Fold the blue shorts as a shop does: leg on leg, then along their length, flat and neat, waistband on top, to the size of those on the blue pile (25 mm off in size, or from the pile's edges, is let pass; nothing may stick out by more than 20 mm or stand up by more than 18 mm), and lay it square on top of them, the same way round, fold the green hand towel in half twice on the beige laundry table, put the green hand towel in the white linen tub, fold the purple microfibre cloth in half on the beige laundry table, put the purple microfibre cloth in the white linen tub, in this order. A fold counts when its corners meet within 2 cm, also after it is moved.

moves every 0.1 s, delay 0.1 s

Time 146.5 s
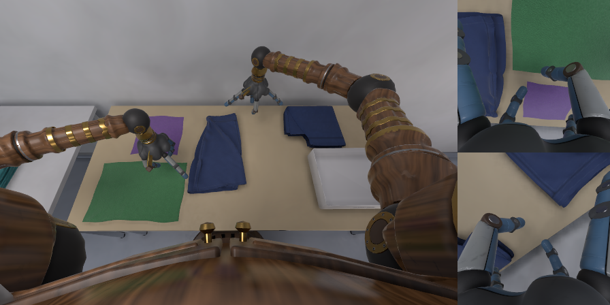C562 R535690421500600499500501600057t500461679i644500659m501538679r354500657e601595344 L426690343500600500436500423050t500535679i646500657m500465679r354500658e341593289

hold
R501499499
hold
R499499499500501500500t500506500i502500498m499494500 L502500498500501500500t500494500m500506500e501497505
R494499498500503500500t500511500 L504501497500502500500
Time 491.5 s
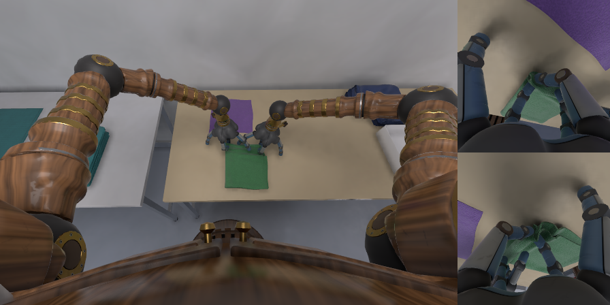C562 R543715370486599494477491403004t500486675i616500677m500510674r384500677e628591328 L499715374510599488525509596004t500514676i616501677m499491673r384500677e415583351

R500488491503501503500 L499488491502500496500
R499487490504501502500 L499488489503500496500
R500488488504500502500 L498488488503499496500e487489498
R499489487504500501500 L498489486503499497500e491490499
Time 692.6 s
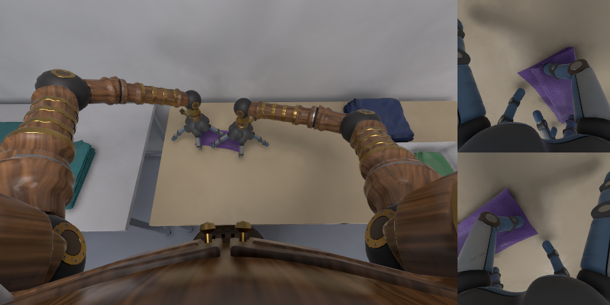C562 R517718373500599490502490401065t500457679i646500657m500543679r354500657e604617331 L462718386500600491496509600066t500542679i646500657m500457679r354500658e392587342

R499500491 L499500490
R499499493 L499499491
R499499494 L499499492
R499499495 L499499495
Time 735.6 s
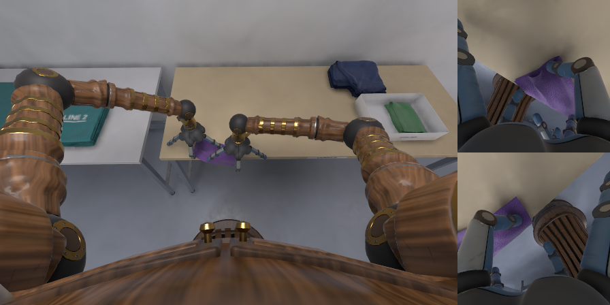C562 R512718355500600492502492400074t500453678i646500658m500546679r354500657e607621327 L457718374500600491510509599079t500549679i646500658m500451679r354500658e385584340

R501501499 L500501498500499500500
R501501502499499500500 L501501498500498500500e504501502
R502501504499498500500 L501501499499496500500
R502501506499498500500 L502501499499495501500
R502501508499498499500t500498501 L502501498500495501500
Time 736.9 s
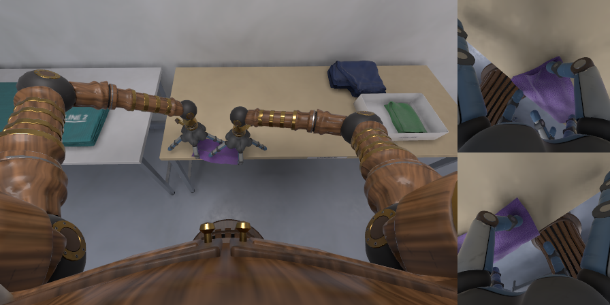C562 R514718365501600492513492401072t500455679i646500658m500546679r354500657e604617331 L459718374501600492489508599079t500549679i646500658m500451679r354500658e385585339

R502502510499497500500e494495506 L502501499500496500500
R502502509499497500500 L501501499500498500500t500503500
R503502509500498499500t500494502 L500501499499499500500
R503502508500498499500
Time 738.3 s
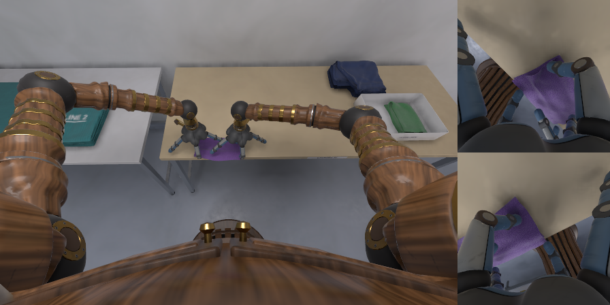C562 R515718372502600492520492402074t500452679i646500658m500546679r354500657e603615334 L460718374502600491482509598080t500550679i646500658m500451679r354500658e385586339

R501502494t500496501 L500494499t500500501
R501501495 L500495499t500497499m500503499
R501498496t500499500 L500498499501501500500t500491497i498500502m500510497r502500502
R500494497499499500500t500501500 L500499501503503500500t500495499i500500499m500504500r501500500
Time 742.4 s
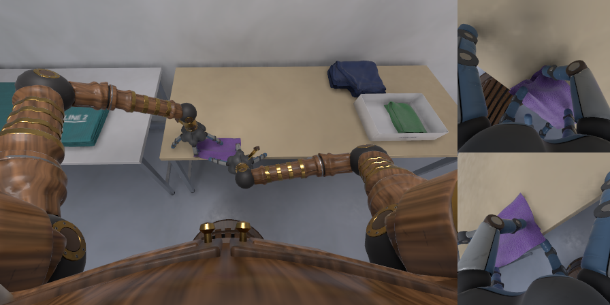C562 R513721362495571570505571429049t500465679i646500657m500534679r354500658e613634311 L458720378500600502494498600051t500537678i633500667m500467677r367500667e385584340

Li506500496r494500496
Li505500497r496500497
Li503500498r497500498
L500501499499501500500i501500499r498500498
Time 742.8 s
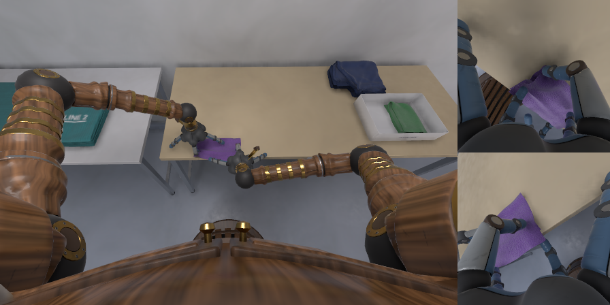C562 R513721362495571570505571429049t500465679i646500657m500534679r354500658e613634311 L458720378500600502494498600051t500537678i642500662m500467677r360500662e385584340

L500500499499502500500i502500498
L500499499499503500500r498500498
L500499498
L500499498499501500500t500501501
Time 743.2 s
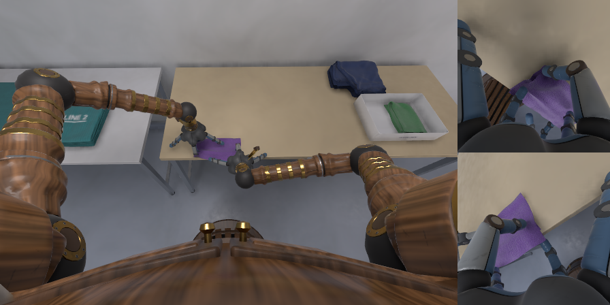C562 R513721362495571570505571429049t500465679i646500657m500534679r354500658e613634311 L458719378500600501497499600053t500538678i640500663m500465678r361500664e385584340

L499500498499501500500
L499500499500501500500
L500500499
hold
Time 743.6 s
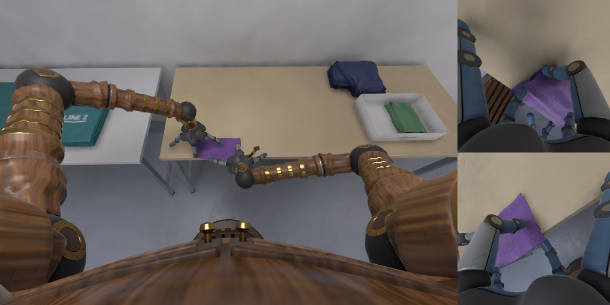C562 R513721362495571570505571429049t500465679i646500657m500534679r354500658e613634311 L458719378500600500498500600054t500538678i640500663m500465678r359500662e385584340

hold
L500499499i505500496r495500496
Lt500502500m500497500
L500498499t500506500i504500496m500492500
L500497499t500509500i502500498m500489500
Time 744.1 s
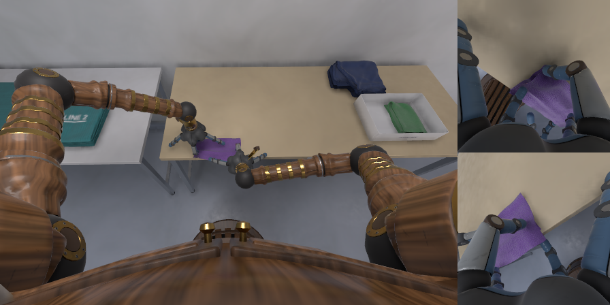C562 R513721362495571570505571429049t500465679i646500657m500534679r354500658e613634311 L458719378500600500498500600055t500539679i644500660m500464678r356500659e385584340

L500497499e505497504
L500496499i501500499e503496503
L501494499
L500492499
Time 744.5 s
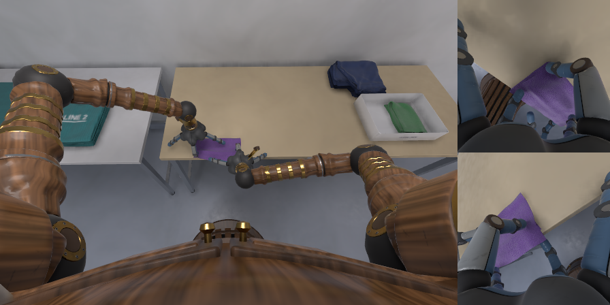C562 R513721361495571570505571429049t500465679i646500657m500534679r354500658e614634311 L458718378500600500498500600074t500547679i645500658m500454678r354500658e385582340

L500491499
L500492499m500499500
L500495499
hold
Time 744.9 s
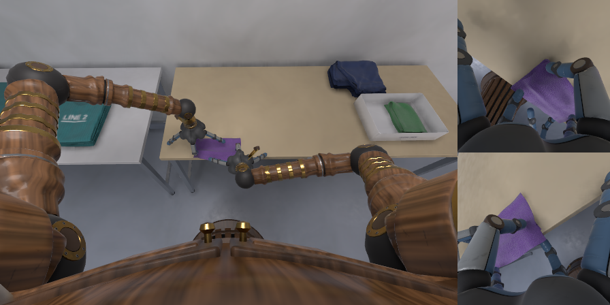C562 R513721362495571570505571429049t500465679i646500657m500534679r354500658e614634311 L458714378500600500498500600075t500548679i646500658m500453678r354500658e384580340

hold
R501498500 L494495496504500501500t500499500m500501500
R501495500t500501500m500499500 L489490491508500501500t500497499i499500501m500504499r501500501
R500494499t500504498i498500502m500495498r501500501 L486488489511500500500t500499500i501500500m500501500r500500499
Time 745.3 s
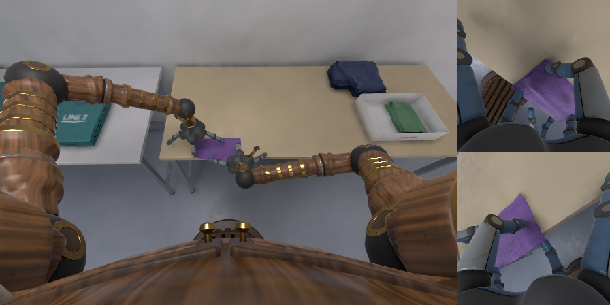C562 R513721362495571570505570429049t500465679i646500657m500534679r354500658e614634310 L457713377500600502498498600076t500547679i646500658m500452678r354500658e383579339

R500494498t500503500i499500500m500498500r500500499 L485489487511500500500t500498500i500500501m500503500r501500500
R500494499t500502499m500497499r501500500 L483490486512500500500t500494499i496500504m500509498r504500503
R500494499t500505498i497500503m500492497r505500504 L484490486513500501500t500497501i500500499m500503501r499500499
R500494499t500503501i504500497m500497501r499500499 L485492485513500501500t500498500i500500499m500503500r499500500
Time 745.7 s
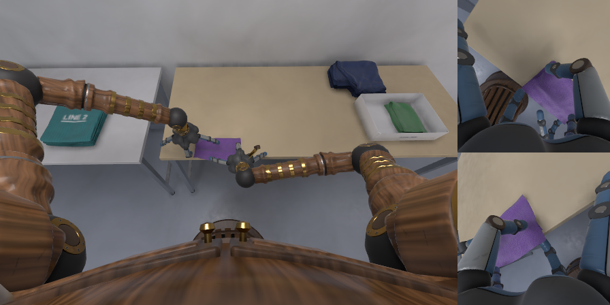C562 R514718362495571570505571429043t500469678i642500661m500532678r355500658e614633311 L450709373500598519498481598067t500544678i645500659m500457678r356500659e372575333

R500494499t500502500i504500497m500498499r500500501 L485495484513500501500t500495499i495500504m500507498r503500503
R500495499t500498502i504500497m500502502r497500498 L485496483513500500500t500499500i502500499m500500501r499500499
R500495500t500504501m500497501 L486497482513500500500t500497499i500500501m500504499r502500501
R501495501t500502499i501500499m500498499e501500499 L487497483513500501500t500500501i503500497m500498502r497500497
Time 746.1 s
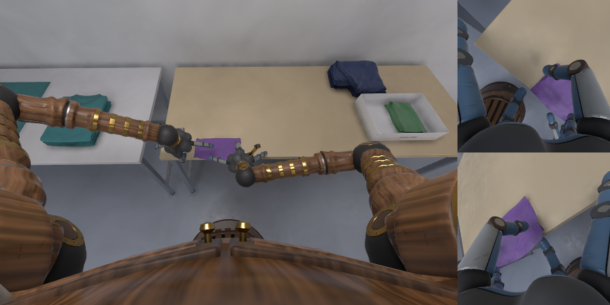C562 R513716362495571570505570429036t500471678i645500659m500528677r354500658e615632312 L443706367500592538498462592057t500539678i643500660m500462677r357500660e361579323

R501495502t500502500m500499500r499500499 L488498484512500501500t500499500i501500499m500502500r498500499
Rt500501500i501500499m500499500 L490499485511500501500t500495498i499500501m500508497r503500503
R500498501t500505498i501500499m500495498r499500499 L492499487510500500500t500501500i503500497m500501500r499500500
Rt500502500i502500498m500499501r498500498 L496499491506500500500t500496499i501500498m500506498r502500502
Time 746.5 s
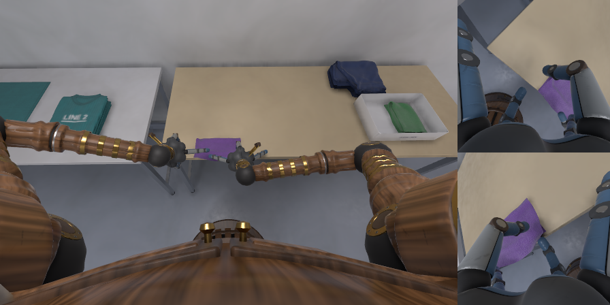C562 R514714363495571570505570429032t500474679i644500659m500526678r356500659e616632312 L437705361499584554499446584054t500538677i643500661m500464677r355500659e353587311

Rm500500501r498500498 Lt500502502i503500497m500496502r497500498
Rt500504498i500500499m500494497r500500499 Lt500499500m500502500r499500499
Rt500501500i503500498m500499500r498500498 Lt500502501i503500497m500496502r499500499
Rt500502499i503500498m500496498 Li503500497m500497501r498500498
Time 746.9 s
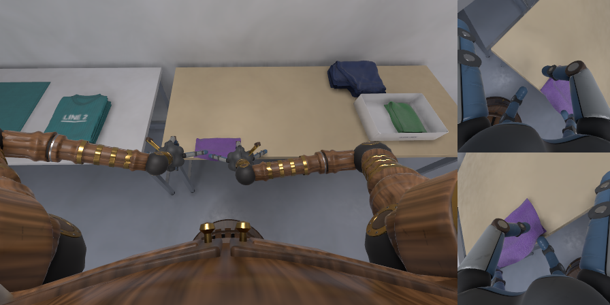C562 R514714363495571570505571429026t500477678i643500661m500523678r357500661e616632312 L436704359499581559499441581052t500537678i641500662m500465678r356500659e351590307

Rt500506497i499500500m500491496r499500499 Lt500501501r497500497
Rt500512494i493500505m500483491r504500503 Li503500497
Rt500497502i502500498m500503502r496500496
Rt500499501i505500496m500501501r495500496 Li503500497
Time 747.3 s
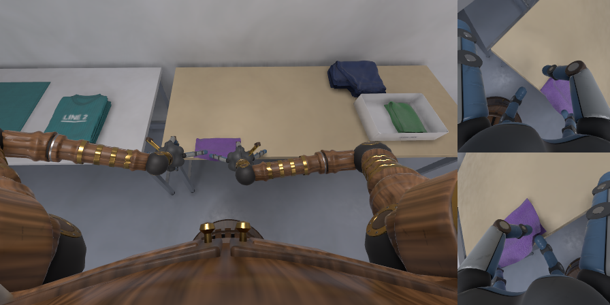C562 R514714363495571570505571429008t500485674i638500664m500513673r361500664e616632312 L436704359499581558499442581056t500538679i639500663m500463679r357500660e351590307

Rt500492505i511500491m500511507r490500491 Li504500497r496500496
Ri505500496m500507504
Rt500496502i504500496r495500496 Li505500495
Ri502500498r497500497 Li505500496
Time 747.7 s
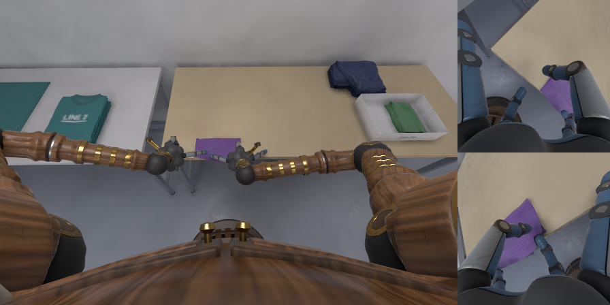C562 R513714363495571570505571429022t500479679i644500659m500520678r358500661e615632312 L436704359499581558499442581056t500538679i640500663m500463679r357500660e351590307

Rr497500497 Li505500496
R501499500499498500500
R500499501496495499500 Li504500496
R500499502493492499500
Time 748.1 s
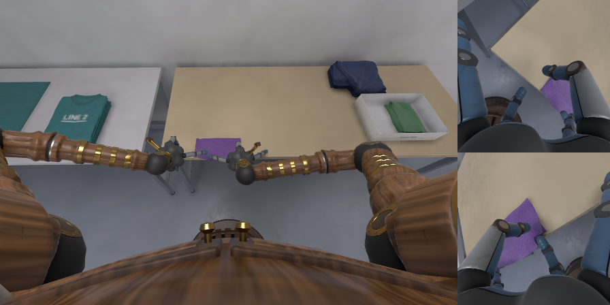C562 R514714363495571570506570429025t500477679i646500658m500522679r354500658e616631312 L436704359499581558499442581056t500538679i644500659m500463679r357500660e351590308

R500500502492490499500
R499500502491489498500
R498500502490489498500
R498500502490488498500
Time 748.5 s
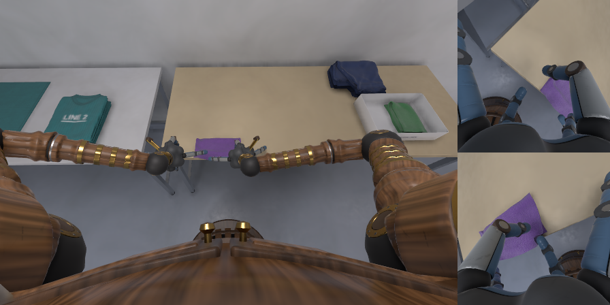C562 R513715364487579560518561423025t500477679i646500658m500522679r354500657e619622319 L436704359499581558499442581056t500538679i646500657m500463679r357500660e351590307

R499501502490488497500
R498500502490488496500
R498500502490489496500
R498500502492490496500e490476519
